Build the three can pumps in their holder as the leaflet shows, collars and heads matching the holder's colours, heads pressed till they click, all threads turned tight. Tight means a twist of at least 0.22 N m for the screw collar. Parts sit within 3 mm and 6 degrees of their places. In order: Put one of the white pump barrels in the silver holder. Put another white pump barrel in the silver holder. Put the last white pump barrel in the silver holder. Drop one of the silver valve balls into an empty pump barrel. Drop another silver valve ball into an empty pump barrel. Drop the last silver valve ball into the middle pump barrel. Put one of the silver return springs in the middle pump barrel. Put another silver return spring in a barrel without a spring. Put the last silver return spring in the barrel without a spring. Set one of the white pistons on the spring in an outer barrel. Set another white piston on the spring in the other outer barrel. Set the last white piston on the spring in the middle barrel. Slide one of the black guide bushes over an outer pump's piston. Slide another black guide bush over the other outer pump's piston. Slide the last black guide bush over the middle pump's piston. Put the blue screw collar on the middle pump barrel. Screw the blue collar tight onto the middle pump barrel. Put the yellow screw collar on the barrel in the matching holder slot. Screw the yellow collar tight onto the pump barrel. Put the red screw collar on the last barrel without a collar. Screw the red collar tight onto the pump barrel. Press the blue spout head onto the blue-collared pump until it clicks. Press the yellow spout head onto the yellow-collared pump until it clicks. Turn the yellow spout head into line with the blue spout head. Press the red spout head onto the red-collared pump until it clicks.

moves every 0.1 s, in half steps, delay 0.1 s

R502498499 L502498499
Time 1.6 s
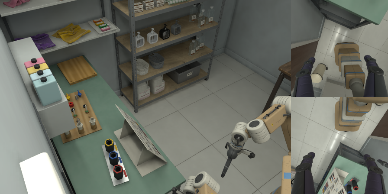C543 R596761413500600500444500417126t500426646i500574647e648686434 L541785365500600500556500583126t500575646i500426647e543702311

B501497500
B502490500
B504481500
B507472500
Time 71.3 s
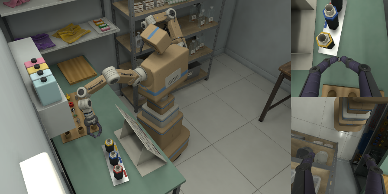C543 R498792725500600500431500427126t500426646i500574647e549723746 L416819501522592468417501444008t500512646i500487646e443732552

L579476418498484499500
L579476418498484499500
L581478416498484499500
L572488427497486500500
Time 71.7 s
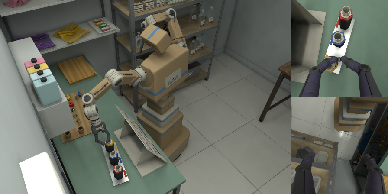C543 R498792725500600500431500427126t500426646i500574647e549723746 L432814484527592471425501434008t500512646i500487646e448734547

L560504438496488499500
L542516457
L519524479498496499500
L507518495
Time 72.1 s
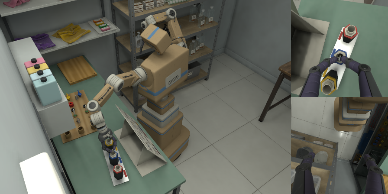C543 R498792725500600500431500427126t500426646i500574647e549723746 L443816472529592472429501429008t500512646i500487646e449740543

L502508501
hold
hold
L503498500
hold
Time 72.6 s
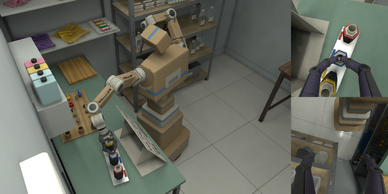C543 R498792725500600500431500427126t500426646i500574647e549723746 L443818472529591472430501429008t500512646i500487646e449741542

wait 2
L503500500
L501504498
L501506498499500502500t500496498i500506498
Lt500501500i500501500
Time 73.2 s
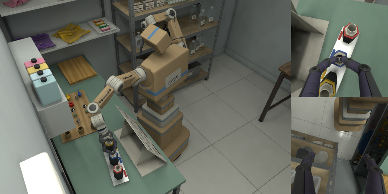C543 R498792725500600500431500427126t500426646i500574647e549723746 L443819472529591472430500429009t500512646i500487646e449742541

Lt500502500i500498500
Lt500504500i500496500
Lt500507500i500494500
Li500496500
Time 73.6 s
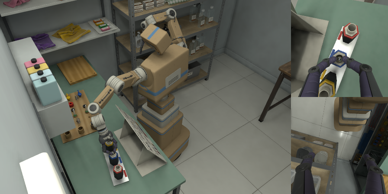C543 R498792725500600500431500427126t500426646i500574647e549723746 L443820472529591471430500429015t500516646i500484646e449742541

Lt500503500
hold
hold
hold
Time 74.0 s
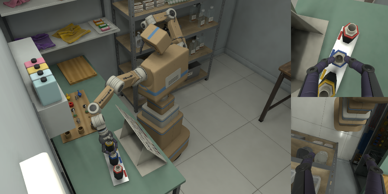C543 R498792725500600500431500427126t500426646i500574647e549723746 L443820472529591471430500429023t500520646i500481647e449742541

L502490501500502500500
L499474504
L491466521504508501500t500502500i500497500
L475472550507518501500
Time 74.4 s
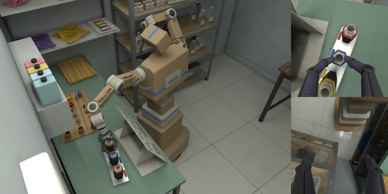C543 R498792725500600500431500427126t500426646i500574647e549723746 L442818472529591471429500429023t500520646i500481647e449741542

L461484571510528500500i500498500
L452496585512532502500
L450502591513534503500
L449504592513536503500
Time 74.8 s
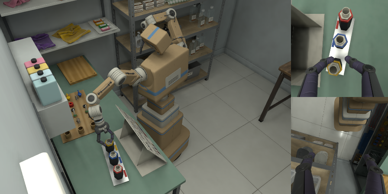C543 R498792725500600500431500427126t500426646i500574647e548723746 L433815488522593472416504446027t500522646i500478647e452731547

L449504592513536503500
L447506594512536504500
L447506594512536504500
L449504592509536505500
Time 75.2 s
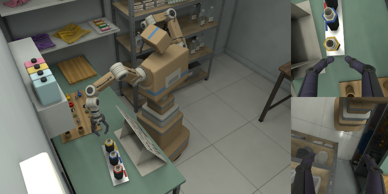C543 R498792725500600500431500427126t500426646i500574647e548722746 L421816507513596474405505470027t500522646i500478647e456725552

L447504594509538505500
L447504594507538503500
L447504594507538503500
L447504594506538505500
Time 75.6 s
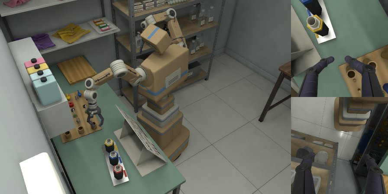C543 R498792725500600500431500427126t500426646i500574647e548722746 L410817527505597476400504497027t500522646i500478647e455722555

L449504592506536505500
L447506594503538505500
L446504593503538505500
L447504594503538505500
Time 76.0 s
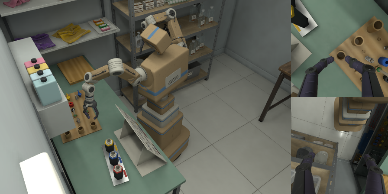C543 R498792725500600500431500427126t500426646i500574647e548722746 L400819543497598478402501520027t500522646i500478647e451721559

L449504592502536507500
L447504594501538506500
L449504592501538506500
L449504592499538507500
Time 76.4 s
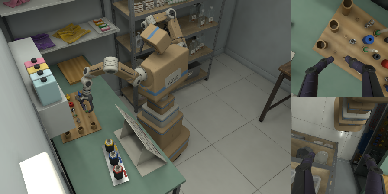C543 R498792725500600500431500427126t500426646i500574647e549722746 L386820566487597481413498549027t500522646i500478647e442722564

L447504591498538509500
L449504592497536507500
L449504592497536507500
L449502592497538507500
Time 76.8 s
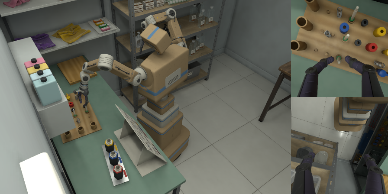C543 R498792725500600500431500427126t500426646i500574647e549722746 L375822585478596483429496571027t500522646i500478647e433723574

L448502589495538509500
L446502593495536509500
L449504592492536509500
L447504594492536509500
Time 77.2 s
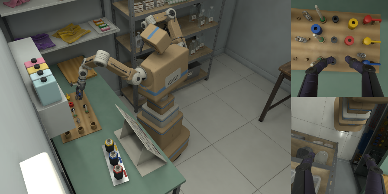C543 R498792725500600500431500427126t500426646i500574647e549722746 L363823605469594487451496587027t500522646i500478647e425725587

L453510583492532509500
L463522568494526508500
L475530544495520506500
L488530521
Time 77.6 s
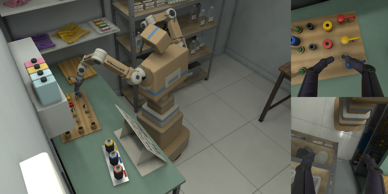C543 R498792725500600500431500427126t500426646i500574647e549722746 L353828621462592488471500596027t500522646i500478647e419730601

L499518504
L504506498
hold
L503496500
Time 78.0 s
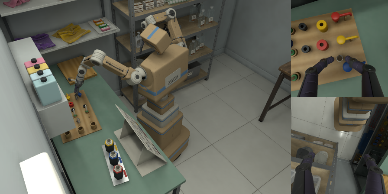C543 R498792725500600500431500427126t500426646i500574647e549722746 L352832623461591489473500596027t500522646i500478647e416734603

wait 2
L503506500
L503522500
L503532500t500494500i500505500
L502530501
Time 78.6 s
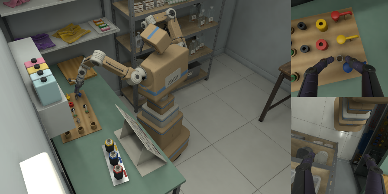C543 R498792725500600500431500427126t500426646i500574647e549722746 L352833623461591489473500596027t500522646i500478647e415735603

L502520501t500494500i500505500
L503508500t500494500i500505500
Lt500497499i500505499
Lt500493497i500511496
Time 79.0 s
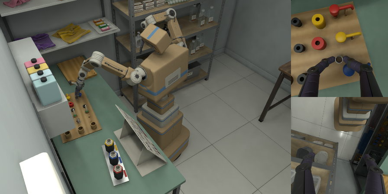C543 R498792725500600500431500427126t500426646i500574647e549722746 L352839623461591489473500596018t500516647i500482647e413738604

Lt500489495i500516493
Li500516493
Lt500488495i500517493
L503486500
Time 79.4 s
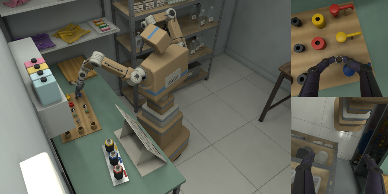C543 R498792725500600500431500427126t500426646i500574647e549722746 L352839623461591489473500596015t500515646i500483646e413738604

L503470500
L507448488500496500500
L515426469501488498500
L525428443503480497500
